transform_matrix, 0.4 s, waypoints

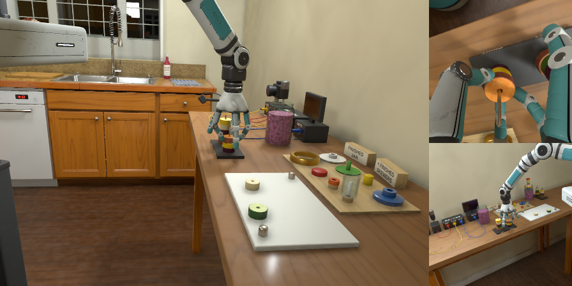R 461 514 62, 0 0 -100, 77 64 0, 37, tips 0 -27 145, 89 -29 145, 16 20 145, -15 21 145, -89 -29 145. Camera 624 -451 341, -21 93 -30, 97 23 5
matrix: -0.642 0.767 0.000 0.461 0.767 0.642 0.001 0.514 0.001 0.000 -1.000 0.062; gripper: 0.037; thumb: 0.000 -0.027 0.145; index: 0.089 -0.029 0.145; middle: 0.016 0.020 0.145; ring: -0.015 0.021 0.145; little: -0.089 -0.029 0.145

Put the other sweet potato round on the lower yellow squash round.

matrix: -0.642 0.767 -0.004 0.461 0.767 0.642 -0.003 0.514 0.001 -0.005 -1.000 0.064; gripper: 0.025; thumb: 0.000 -0.028 0.145; index: 0.089 -0.030 0.145; middle: 0.016 0.019 0.145; ring: -0.015 0.020 0.145
